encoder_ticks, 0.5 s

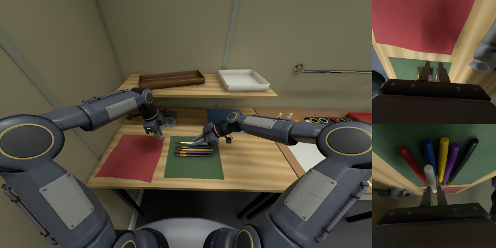R joints 20 30 31 100 20 49 -95, 468 -48 50, 3 77 -64, -100 2 -2, 14. L joints -3 25 15 86 -17 74 -69, 480 132 87, 0 -17 -98, 100 -2 0, 21. Torso joints 309. Base. Head 0 42. Camera 56 0 549, 74 0 -67, 0 -100 0
2275,2388,2401,3191,2271,2609,966,14,2011,2329,2224,3023,1859,2894,1267,21,309,0,0,2048,2047,2527

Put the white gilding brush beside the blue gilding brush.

2297,2363,2412,3259,2287,2583,945,11,2011,2329,2224,3022,1858,2894,1268,21,309,0,0,2048,2047,2528
